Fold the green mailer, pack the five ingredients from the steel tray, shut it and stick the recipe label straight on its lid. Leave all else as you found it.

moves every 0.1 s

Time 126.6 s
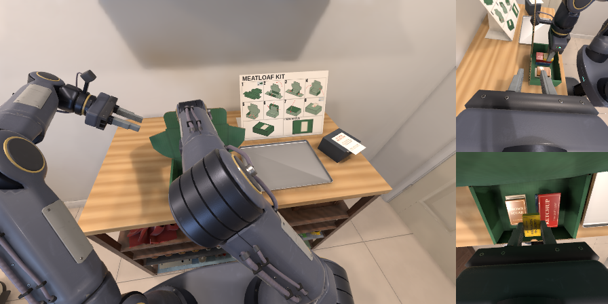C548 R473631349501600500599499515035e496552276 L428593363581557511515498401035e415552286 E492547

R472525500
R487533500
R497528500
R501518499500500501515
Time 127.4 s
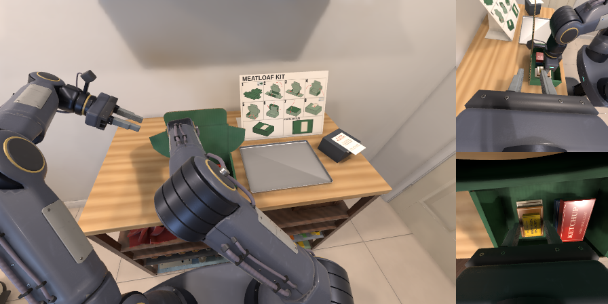C548 R465646349500600500599500515050e490558279 L428593363581557511515498401035e415552286 E492547

hold
hold
hold
R501481499 L500503502500500500531
R503463499e508491495 L498507505
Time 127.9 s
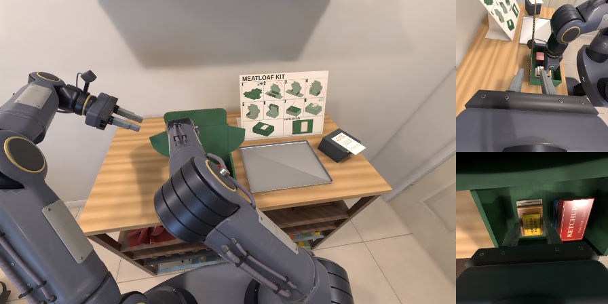C548 R465643349500600501599500515050e490557279 L428594364581557511515498401035e415552287 E492547

R512457501e512487495 L497508506
R524463502500499500500e517484497 L497507506
R536473505502495503500e525480497 L498508506
R544485507504490506497e533476497 L498508506
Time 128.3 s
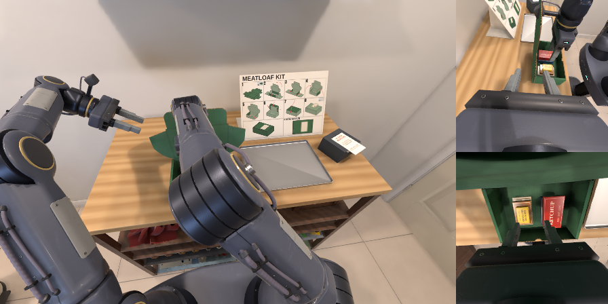C548 R474627350498600502598501518050e499550276 L426597367582557511515498401052e414555290 E492547

R545492507507483510500e543473498 L498508506
R542493507510478512500e551473499 L497508506
R543493506511476514500e558476502 L497509506
R541493506510477514500 L497508507
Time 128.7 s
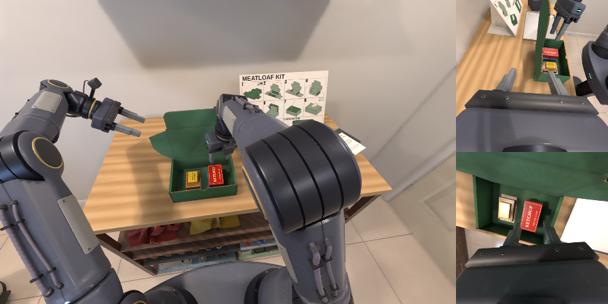C548 R493624354478597511587514548047e521538276 L424601370581557511515498401066e413559294 E492547

R542492506510476514500 L498508507
R542492506511476514500 L498508506
R541492506511477513500 L500508506
R539489506510476513500 L500509506
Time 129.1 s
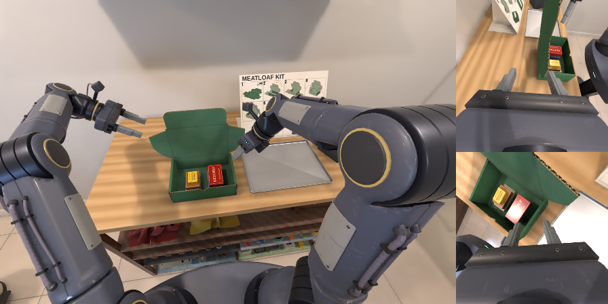C548 R511621357453587513560521577047e547534280 L423605373581557511515498401066e412563297 E492547

R531481512510476514500 L501510505
R520472518511476514500 L503509505
R506466521511476514500e501511529 L505508505
R493463523510476514500 L506508504500500501500
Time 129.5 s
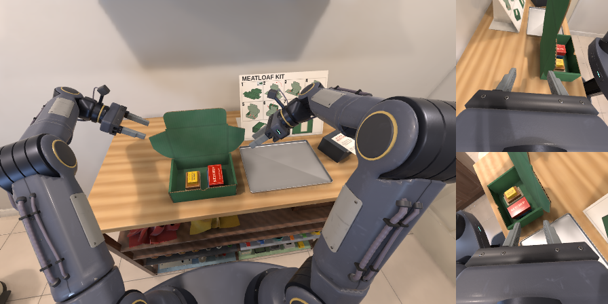C548 R520609365432573504524516596047e554538289 L424610376581557511515498401066e412566300 E492547

R485463523510476514500 L507508502
R481466522510477514500 L509506501
R471482515508482511500 L509504500
R461500507505489507500 L508503499
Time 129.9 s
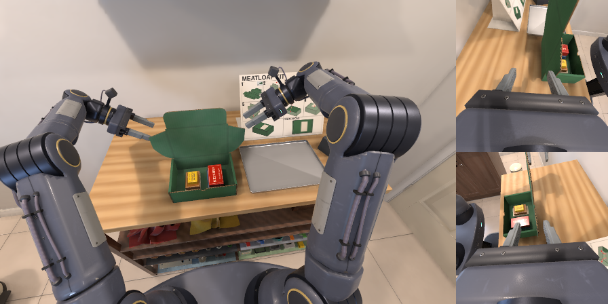C548 R511597374420560489489504599047e552545303 L428613377581558511515498401066e413565300 E492547

R456515500e482506511 L507503499
R457524495501499501500e480503506 L506502499
R464524494 L505502499
R471520494500500500460 L505501499
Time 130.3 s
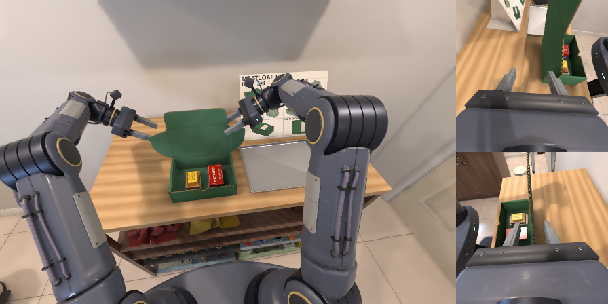C548 R493605373419557487485501599047e545547306 L430614377581557511515498401066e414565300 E492547

R485511496500500500460 L504500499
R496503498500500500460
hold
R501500499500500500460
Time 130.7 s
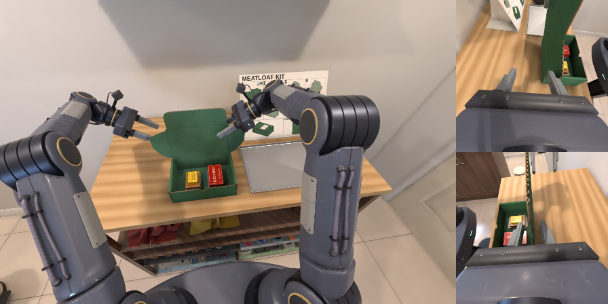C548 R489608372419557487485501599027e543547306 L431614377581558511515498401066e414564300 E492547

R501500499500500500473
hold
hold
hold
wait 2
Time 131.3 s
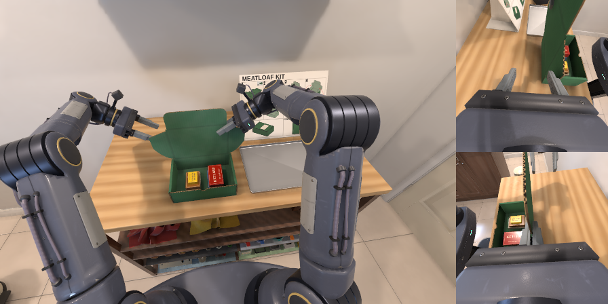C548 R489609372419557487485501599002e543547306 L431614377581558511515498401066e414564300 E492547

L501499487
L503499475501500500510e504480483
L506498474
L510499479500500500512
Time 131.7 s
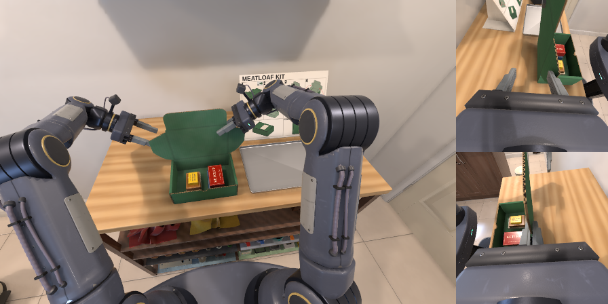C548 R489609372419557485483502599002e543548307 L432614370581557512515499401065e416557294 E492547

L516499481
R500499501501503500500 L521499482
L526499486
L528499491499500500497
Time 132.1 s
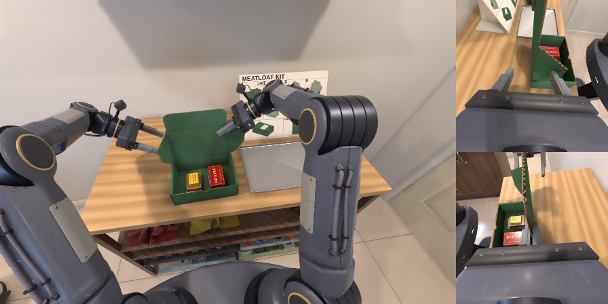C548 R489609372420557484482502598002e543548307 L441615363581558512516499401077e418551287 E492547

L525499497
L523499501500501500477
L519499504
L516499504500500499472
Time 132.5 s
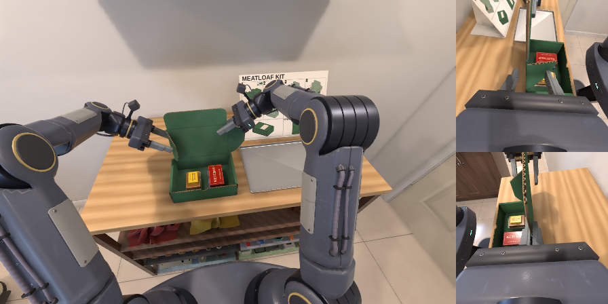C548 R489609372419557487485501599002e543547307 L450615363581558511515499401054e421549287 E492547

L512499504
L509499504500499500472
L507499505
L506499505
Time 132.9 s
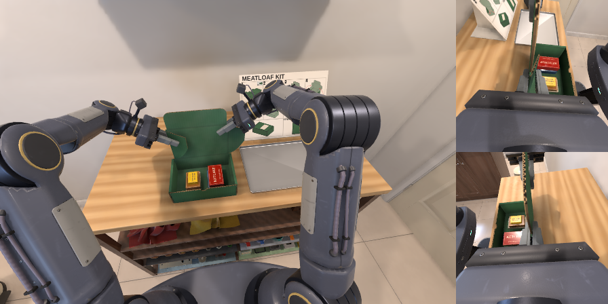C548 R489609372419557487485501599002e543547306 L454614366581558512515499401012e422550288 E492547

R500499499
hold
L500499499500500500488
hold
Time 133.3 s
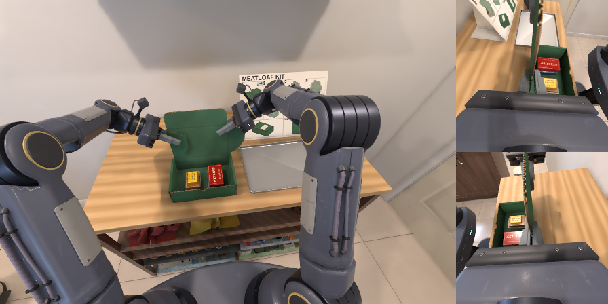C548 R489609372419557487485501599002e543547306 L455614366581558511515499401008e423550289 E492547

hold
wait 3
R500499499500500500522
hold
hold
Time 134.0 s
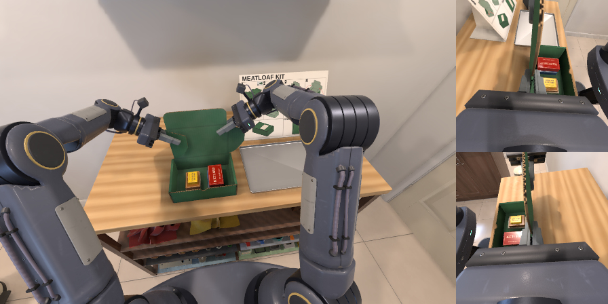C548 R489609372419557487485501599002e543547307 L455614366581558511514499401007e423550289 E492547

hold
hold
hold
R508495500
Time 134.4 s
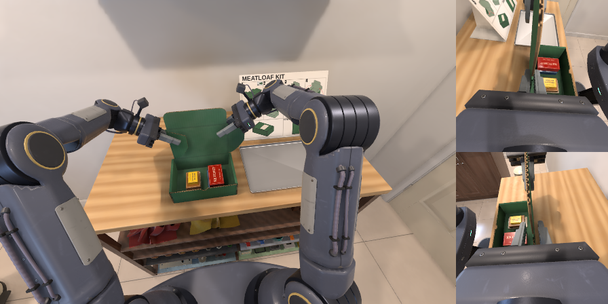C548 R489608372419557487485501599024e543547307 L455614366581557511515498401007e423550289 E492547

R520486501
R529479502
R533476504
R529478512
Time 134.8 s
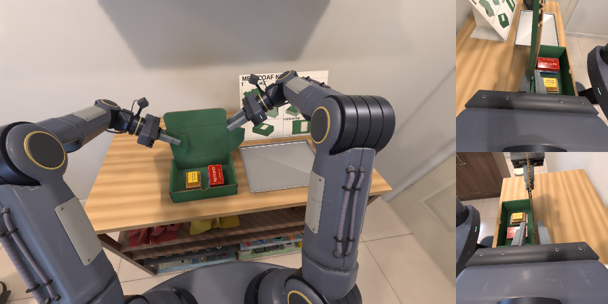C548 R500601374419557487485501599024e548547306 L455614366581557511515498401007e423550289 E492547

R518484525
R511500528500500500526e496522527
R510523517e497518521
R510537507e500514515
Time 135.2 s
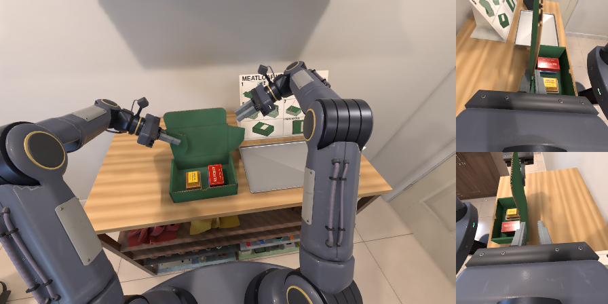C548 R507602384419558487485501599024e548554314 L455614366581557511515498401007e423550289 E492547

R510540504
R509531500500500500540
R506514490500500500530
R502502482500500500526
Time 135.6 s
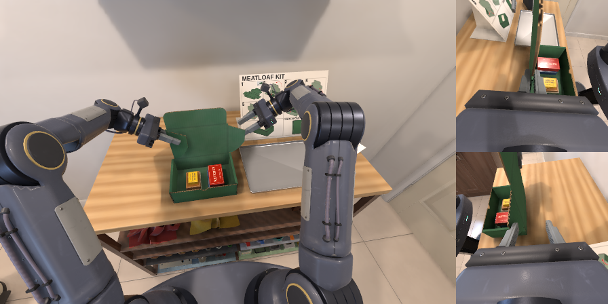C548 R510614384419557487485502599064e550556317 L455614366581557511514499401007e423550288 E492547

R498499478
R493499478
R488499477
R483499478
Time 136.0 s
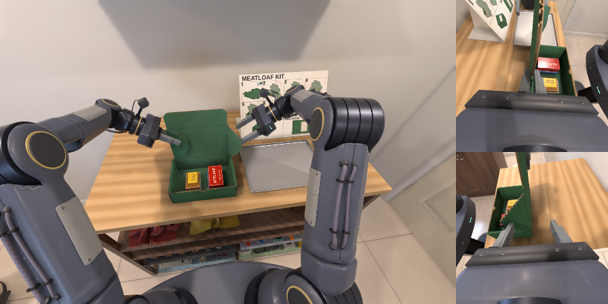C548 R507614375419557487485501599076e550550310 L455614366581557509513498401007e423550289 E492547

R477498481e491490488
R475499486e489494492
R476499492e490497496
R480499497500500500478
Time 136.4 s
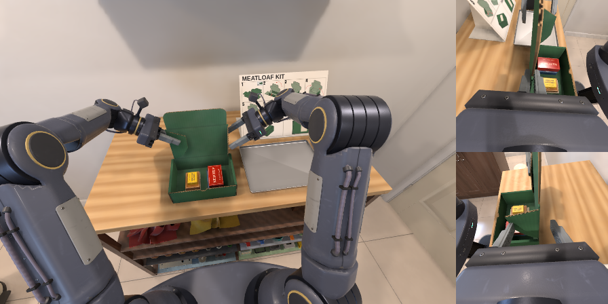C548 R498614370419557487485502599076e547547306 L455614366581557510514498401007e423550289 E492547

R483499499
R486499500500500500460
R490499501500500500460
R492499502501500500460
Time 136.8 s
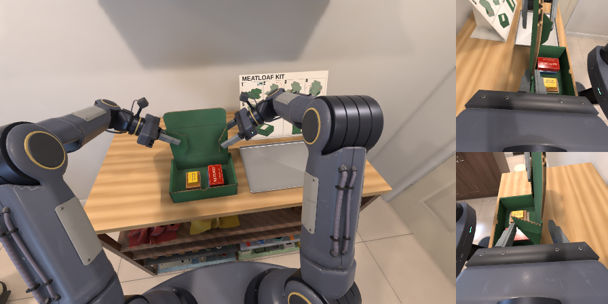C548 R492614370419558486485502599060e544547306 L455614366581557511515498401007e423550289 E492547

R493499503501500500460
R495499503500501500466
hold
hold
